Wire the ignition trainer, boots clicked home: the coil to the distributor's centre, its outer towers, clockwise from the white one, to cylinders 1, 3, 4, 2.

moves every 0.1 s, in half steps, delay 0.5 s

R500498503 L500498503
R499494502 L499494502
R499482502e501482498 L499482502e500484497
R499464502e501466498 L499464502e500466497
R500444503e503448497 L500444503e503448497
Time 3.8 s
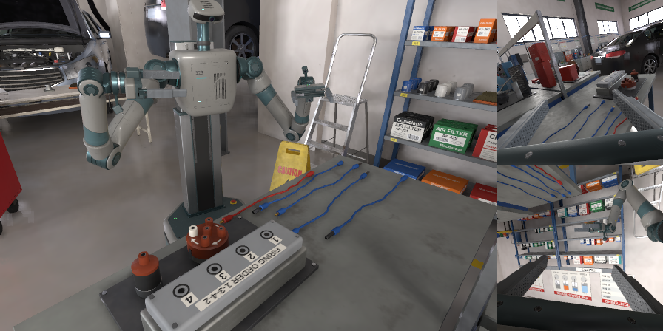C526 R448547499593507536467476591128e364616512 L568573543495507400401510506128e569642652

R499432504e502438494 L499432504e509438492
R499436504e501440496 L499436504e507440495
R500442503e501444498 L499442502e503444497
R499446502e503448500 L499446502e498448499
R499444502e503446500 L499446502e498448499
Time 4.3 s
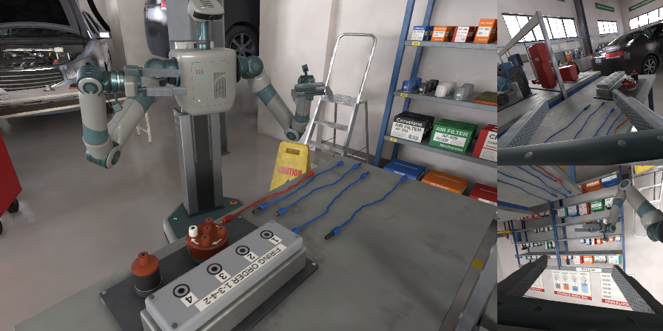C526 R448545499593507536467476591128e364614511 L568570543494507400401510506128e570639652

R499448502e502450501 L500448503e496450502
R500460503e501458506 L500460503e489458507
Le489474507
hold
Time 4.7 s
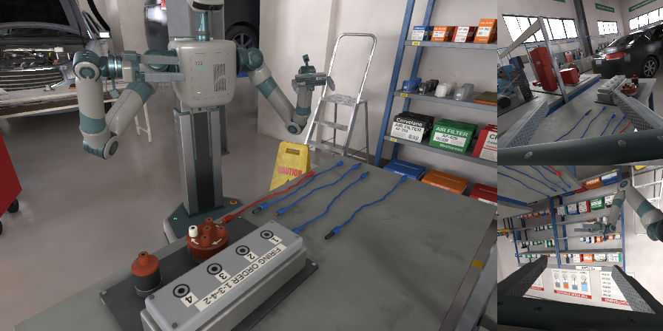C526 R448534499593507536467476591128e364603511 L568559543494507400401510506128e571629651

hold
hold
B501500501
B506498506
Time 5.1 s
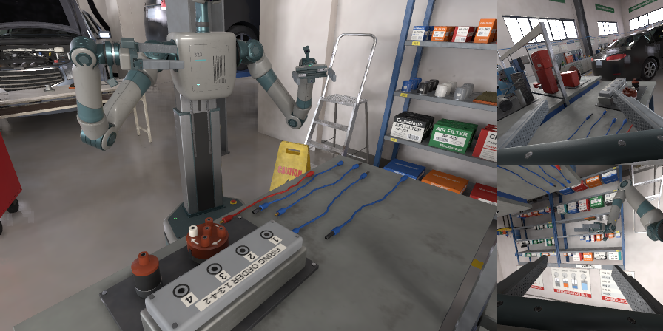C526 R448526499593507536467476591128e364595511 L568551543494507400401510506128e570620651

B516495515
B527491525
B537488534
B546486542
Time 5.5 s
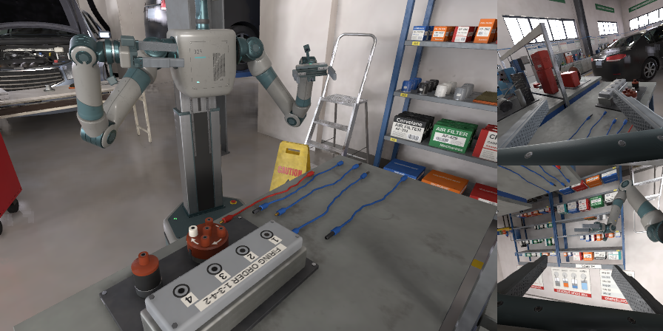C526 R448525499593507536467476591128e364594512 L568550543494507400401510506128e569619652

B553485548
L500498503 B556484552
B558483554
B558483554
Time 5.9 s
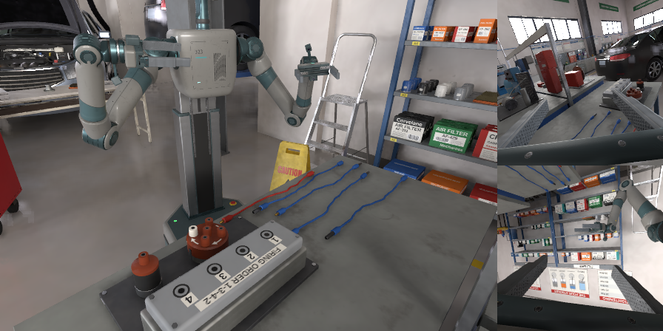C526 R455524494592507539463476590128e371594502 L573550543499507400401510502128e570619651

B555484552
B551485547
B544487541
B536489534
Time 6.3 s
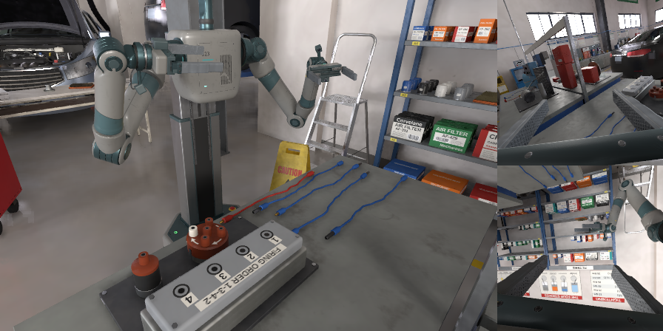C526 R480525474585507552451476584128e395594471 L590550538512507401401510488128e572619646

B526492525
B515495514
hold
hold
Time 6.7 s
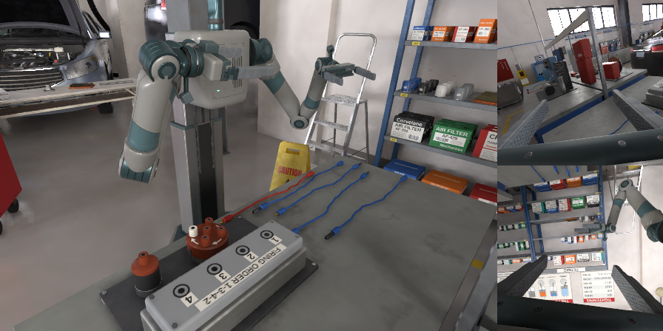C526 R510525457576507564439476575128e426594442 L609550538527507404404510473128e574619642

R496496505
hold
hold
hold
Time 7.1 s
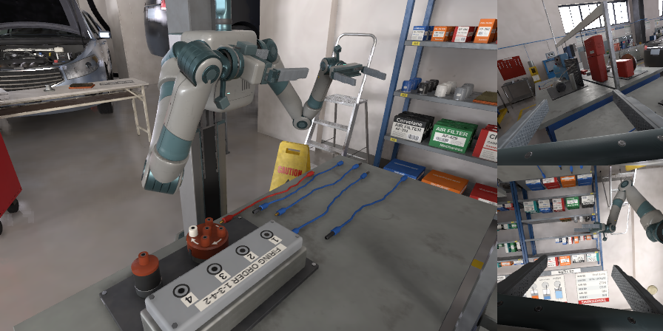C526 R527525450571507570433476570128e444594429 L619550539535507406406510466128e576619640

hold
hold
hold
hold
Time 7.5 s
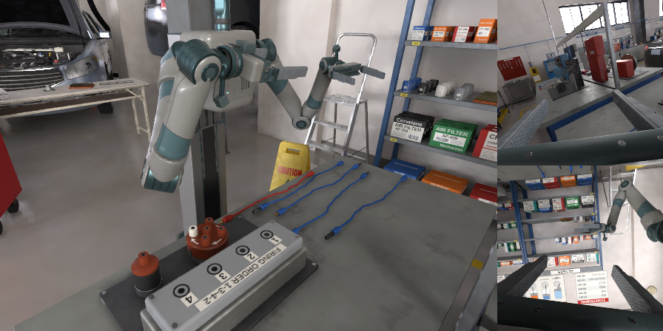C526 R526525451571507570433476570128e444594429 L618550540535507407407510466128e576619640

hold
R499498504510496503500
R501496508521490506500
R504494511534484509500
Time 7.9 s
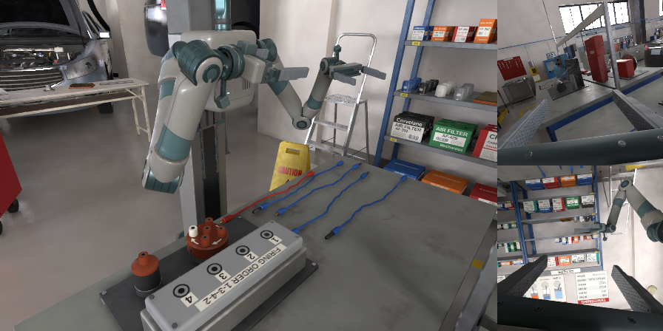C526 R526525451571507570433476570128e444594429 L619550539535507406406510466128e576619639

R506492512545480511500
R510492513557478516500
R513492513564480519494
R517492511569482520500
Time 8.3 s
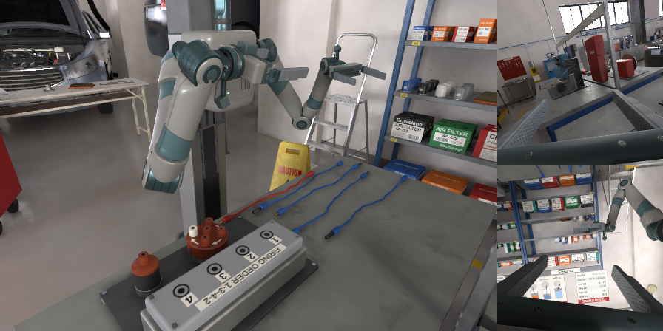C526 R526525451570505571433474569128e444594429 L619550539535507406406510466128e576619639

R521494509570486521489
R526494509570490521500
R532498505571492524485e499562561
R536502503571496524500
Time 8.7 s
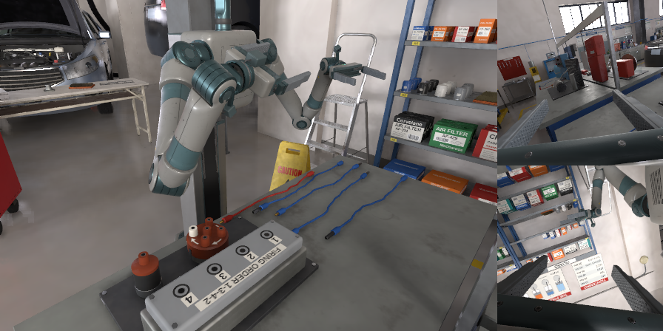C526 R528524453562490578428452550128e447598432 L619550539535507407407510466128e576619639

R540508504571500527494
R546514504568506530500
R549520504566508533495
R552532503565512535500
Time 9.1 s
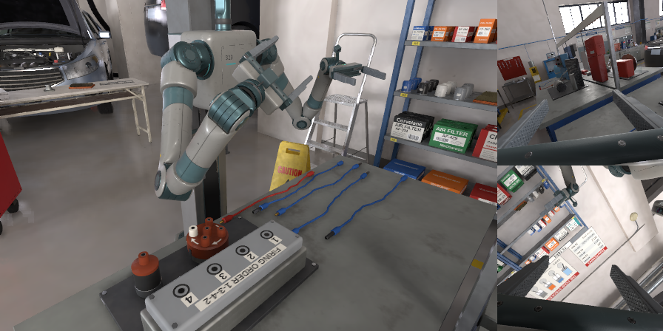C526 R532523454558465573433428519113e448607440 L619550539535507406406510466128e576619639

R556544504562514538492
R559560507558516542500
R559572510551518545491e390434442
R546574509540514540500e400410421
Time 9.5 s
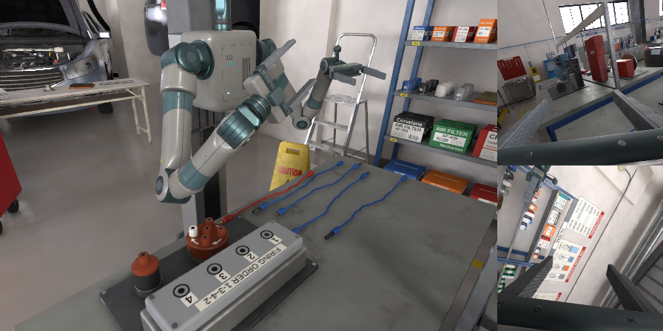C526 R539525454566449555446417486102e445617450 L619550539535507406406510466128e576619639

R532566508526510531500e417386406
R522558511517504527500e434356392
R519556508513504526500e452340388
R515554507511504524500
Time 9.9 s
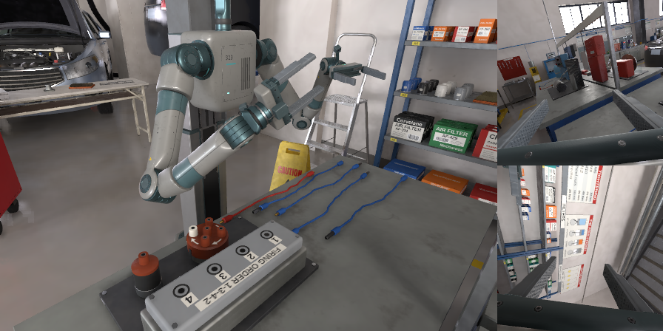C526 R550533455581450531464416459085e432618453 L619550539535507406406510466128e576619639

R516564503512504530492
R517582504511506540500e502380437
R518600507512506549493e513392446
R512612510510506554500e518404455
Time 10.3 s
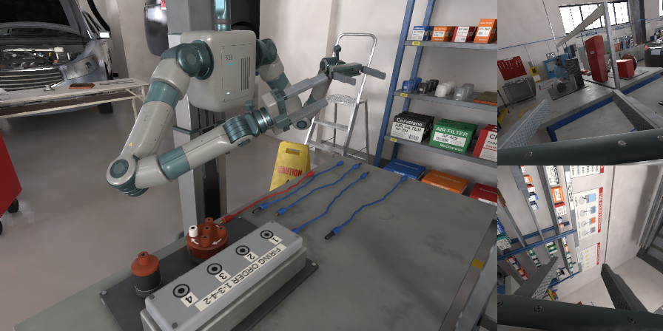C526 R556544457591462518477419447085e417602439 L619550539535507407407510466128e576619639

R507618511509508559500e527412460
R500616513506510562494e539416462
R491616514503512567500
R484616513500514570494
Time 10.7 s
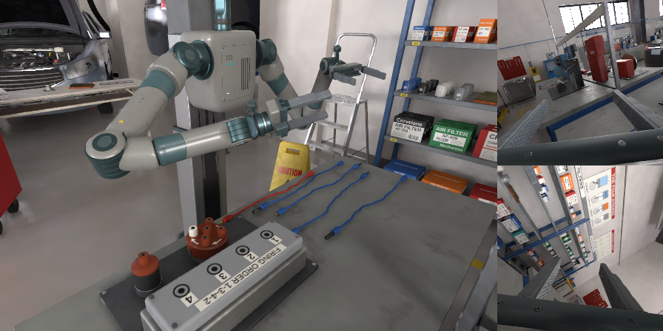C526 R560556458596478514490420441070e413579425 L619550539535507407407510466128e576619639

R476614514496514574500
R469610513495514576495
R461602512492514579500
R456594510491514578495
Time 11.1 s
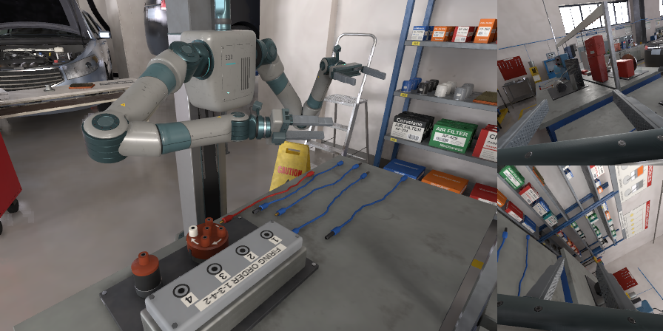C526 R561575459599509508512424436064e417564418 L619550539535507407407510466128e576619639

R451584509488514578500e633446489
R447576508487514577496e637450496
R444568506483514574500e643454505
R441562506481514574500
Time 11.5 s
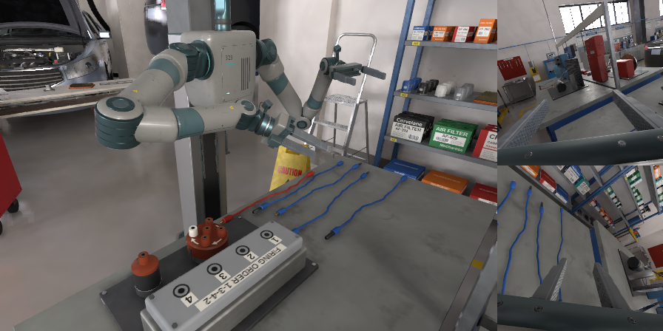C526 R558594461587549499537433435053e428553413 L619550539535507407407510466128e576619639

R441558506479516573500
R440552508479516573500
R438548506477516572500
R437544508476516571500
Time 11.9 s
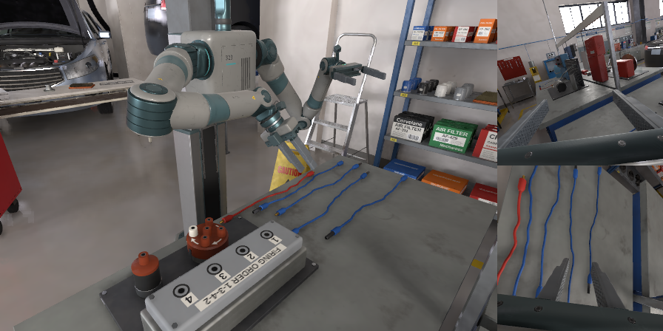C526 R550609462558581489558450435044e448545411 L619550539535507407407510466128e576619639

R434542508473516571500e640496560
R433538510473516568500e638492571
R438532509474516561500e627480572 Le500500497
R444526509475514552500e605494567
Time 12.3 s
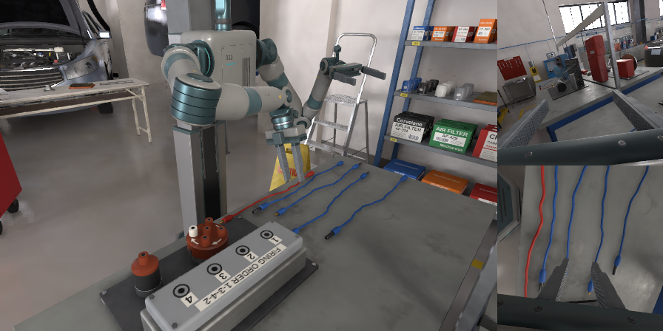C526 R539619463518595475570470435044e472540414 L619550539535507407407510466128e576619639

R452522508482510542500e578508556
R462514505485508531500e557510544
R476510504e536504529
R487504503495502509500
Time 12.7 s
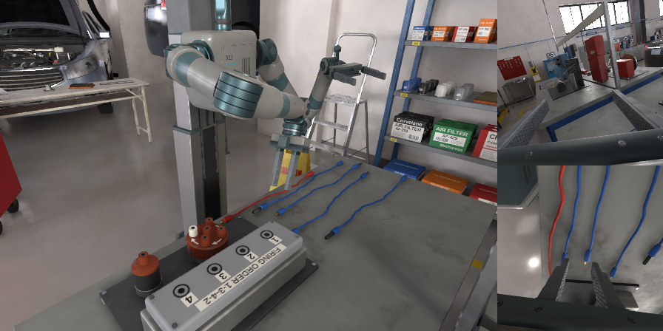C526 R528626463476589461572490432044e495539423 L619550539535507407407510466128e576619639

hold
hold
hold
hold
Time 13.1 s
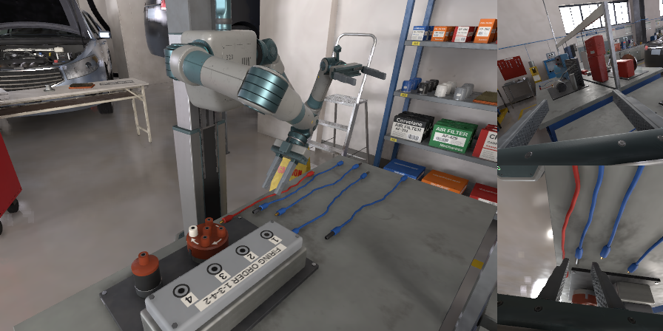C526 R521630465453576454569499428044e510539432 L619550539535507407407510466128e576619639

hold
R496498499
hold
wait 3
R494508495500500500497
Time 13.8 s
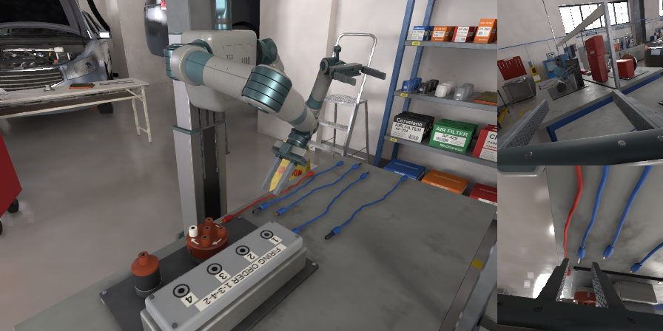C526 R520631465451574454569500427044e512539435 L619550539535507406406510466128e576619639

R490518490
R484532485499500502496
R483540483497500503493
R481544482
R483544483496500502500
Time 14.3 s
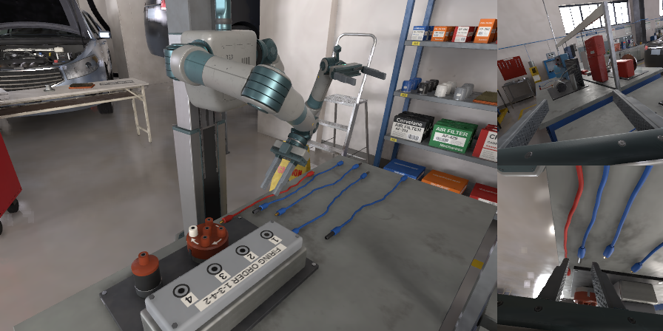C526 R520630465451574454569500427044e512539434 L619550539535507406406510466128e576619639

R486538489
R491530492
R494516495
R497508497500500500497
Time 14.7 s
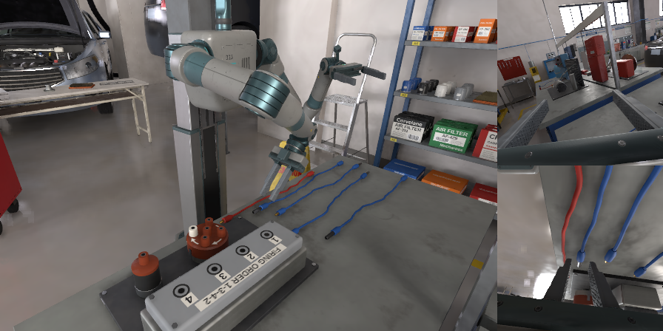C526 R518636462450573453569500427034e511542434 L619550539535507406406510466128e576619639

hold
R496502499500500500469
hold
hold
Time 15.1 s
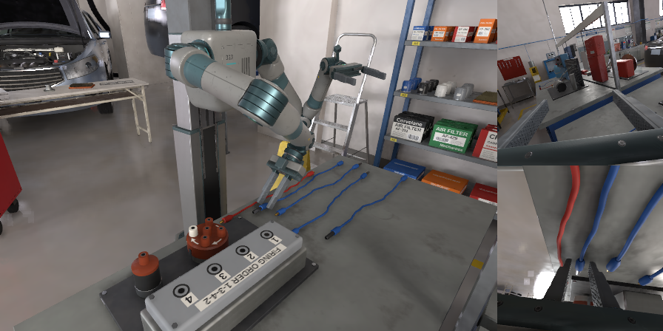C526 R516642460449572452569500427034e510547434 L619550539535507406406510466128e576619639

hold
hold
hold
R497480497504500495500
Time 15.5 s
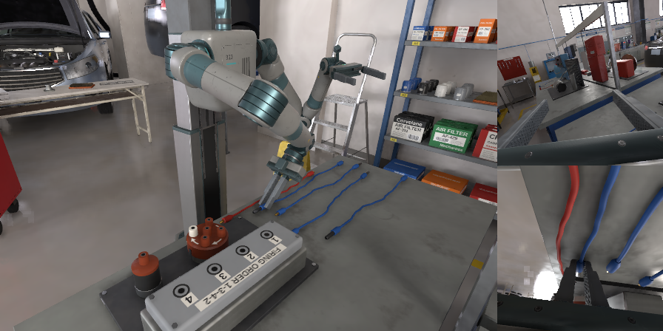C526 R516643460449571452569500427013e510547434 L619550539535507406406510466128e576619639

R497458495508500491500
R498442483512502482500
R498440465517504475500
R498438436525508466500
R498436411531508458500e317416408
R496432394536508452500e275424412
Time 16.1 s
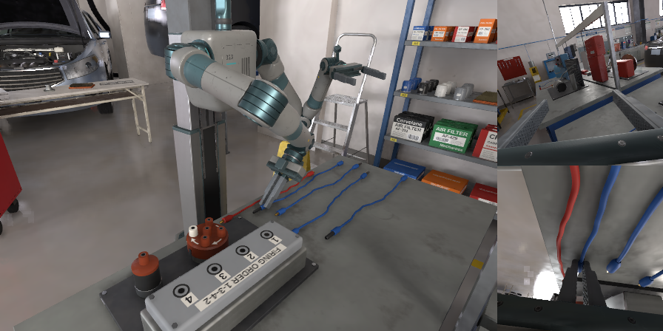C526 R516642460450572452569500427010e510547434 L619550539535507406406510466128e576619639

R493432388536508449500
R489428387536508449500
R480424388536508449500
R473418390536508449500
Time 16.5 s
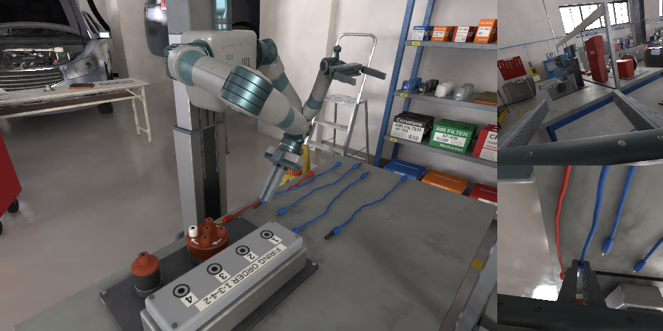C526 R516633455459582460567498426010e497536424 L619550539535507406406510466128e576619639

R466416393536510447500
R463420390536510447500
R461428386536510447500
R462438379537508448500
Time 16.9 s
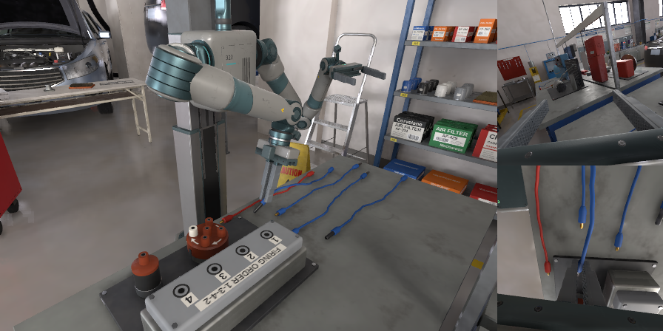C526 R515621437483597481563496422010e457525411 L619550539535507406406510466128e576619639

R461450373537508448500
R463464372537510448500
R461474373535510448500
R468488391528510456500
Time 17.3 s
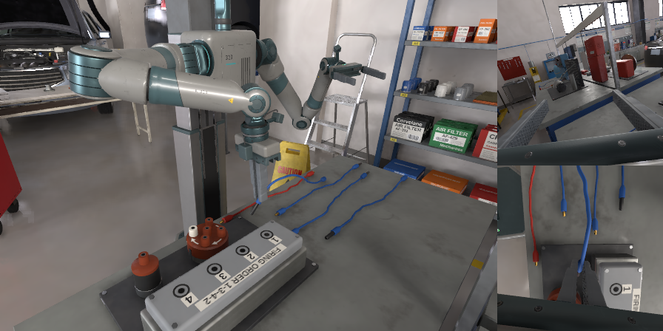C526 R510608418513599503557495418010e417526413 L619550539535507406406510466128e576619639

R475500413521508465500e516512493
R486510445513504477500e522506489 Le501500498
R494514472
R498510490
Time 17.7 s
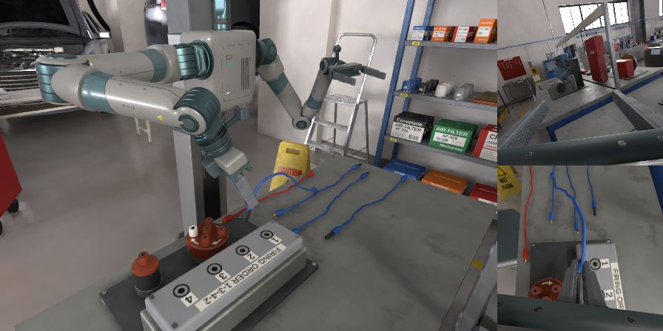C526 R503599397542587524552499414010e399531420 L619550539535507406406510466128e576619639

R500504500
hold
hold
hold
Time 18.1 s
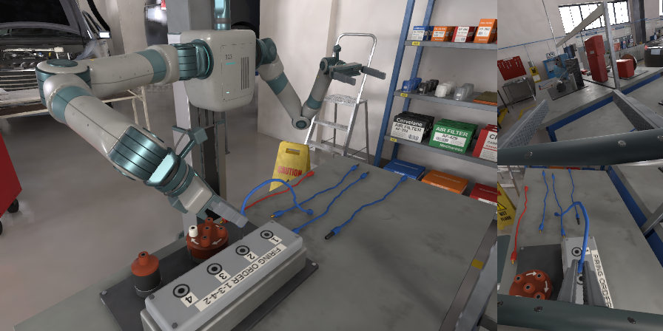C526 R498599380561571534548501412010e400533419 L618550539535507406406510466128e575619639

hold
hold
R499496504
R502494507
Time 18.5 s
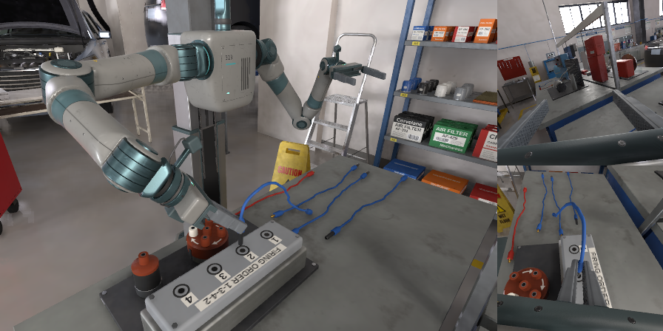C526 R498600379563570534548500412010e401534419 L619550539535507406406510466128e576619639

hold
hold
hold
R499496504
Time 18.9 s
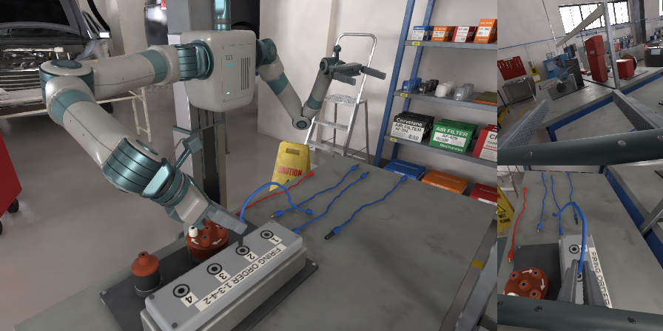C526 R498601379563570534548500412011e401534419 L619550539535507406407510466128e576619639

hold
hold
hold
hold
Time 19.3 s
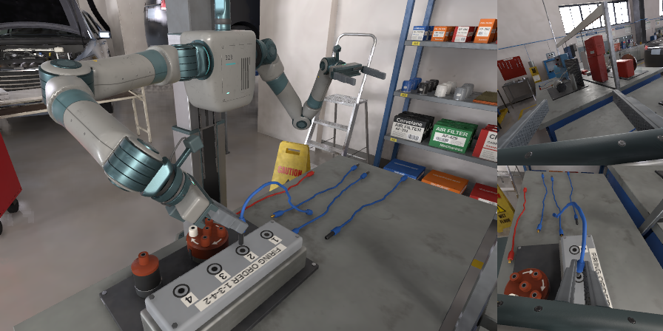C526 R498600379563570534548500412014e401534419 L619550539535507407407510466128e576619639

hold
hold
hold
hold
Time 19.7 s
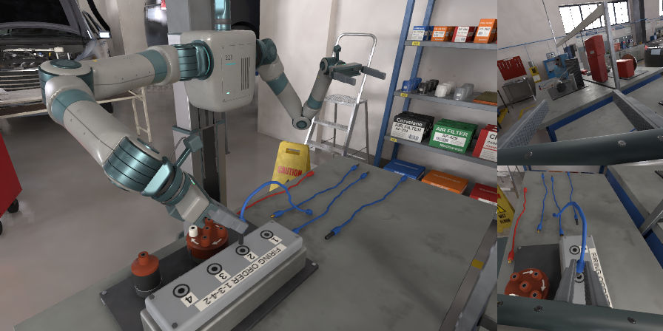C526 R498600379563570534548500412016e401534419 L619550539535507407407510466128e576619639

hold
hold
hold
hold
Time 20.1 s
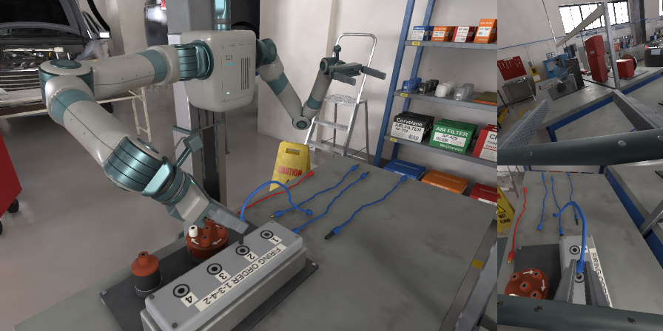C526 R498600379563570534548500412016e401534419 L619550539535507407407510466128e576619639

hold
hold
hold
hold
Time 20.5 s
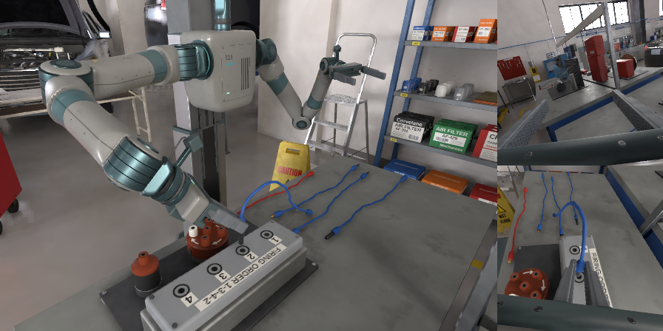C526 R498600379563570534548500412016e401534419 L619550539535507407407510466128e576619639

hold
hold
hold
hold
hold
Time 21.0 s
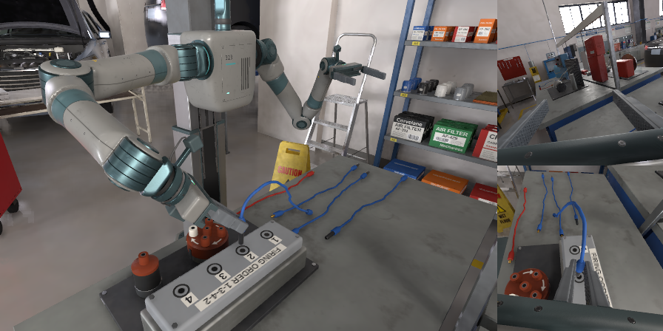C526 R498600379563570534548500412016e401534419 L619550539535507407407510466128e576619639

hold
hold
R500500503
R502504501
R503508500500500497500
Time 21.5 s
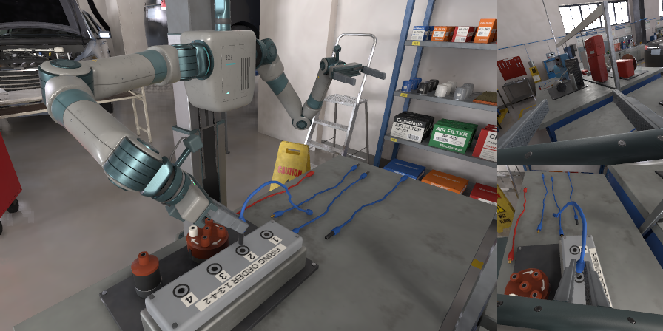C526 R498600379563570534548500412016e401534419 L619550539535507407407510466128e576619639

R504510498
R504512498
R503510500
R502510501
R499510502
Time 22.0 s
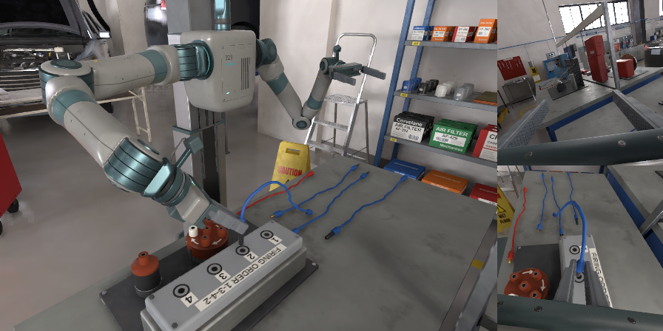C526 R499601379563570534548500412016e401534419 L619550539535507407407510466128e576619639

R497512503
R497512503
R500512503
R500512503
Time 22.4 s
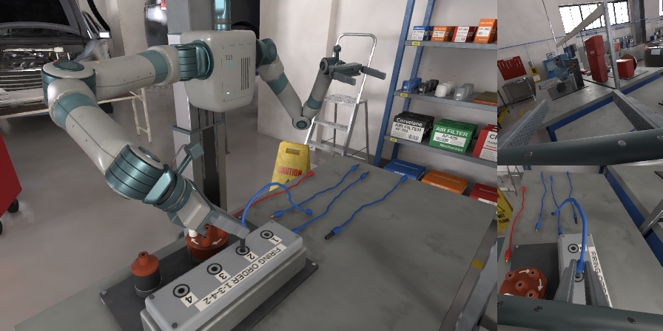C526 R499603379563569534548500412016e402535418 L619550539535507407407510466128e576619639

R499512502
R499510502
R499510502
R499512502
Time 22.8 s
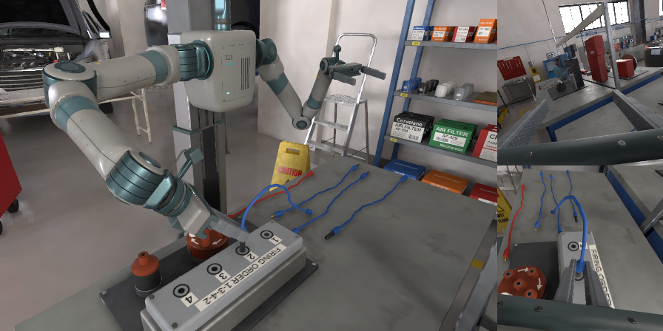C526 R499606379563569534548500412016e403535418 L619550539535507407407510466128e576619639

R499516502
R499518502
R499516502
R499518502
